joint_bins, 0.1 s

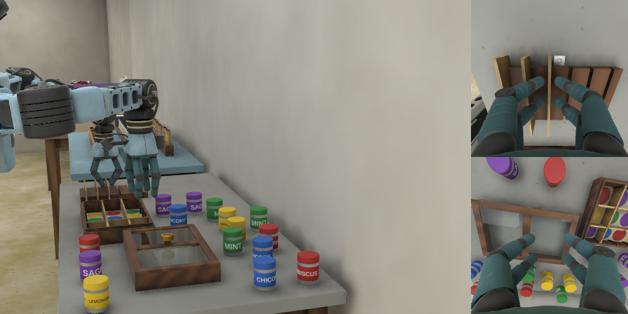R joints 113 77 -108 126 96 -90 -42, 381 -290 161, 0 0 -100, 0 100 0, 41, tips 19 -29 131, 19 29 131, -19 29 131, -19 -29 131. L joints 105 70 -123 112 -92 71 32, 423 323 45, 0 0 -100, 99 -14 0, 13, tips 19 15 131, 19 -15 131, -19 -15 131, -19 15 131. Torso joints 682. Base. Camera 25 -1636 502, 39 90 -19, 91 -40 -1

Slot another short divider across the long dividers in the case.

128 128 128 128 128 128 128 95 128 128 128 128 128 128 128 128 128 128 128 128 128 128 128 128 128 128 128 17 128 124 128 128 131 128 128 133 128 128 124 128 128 128 128 128
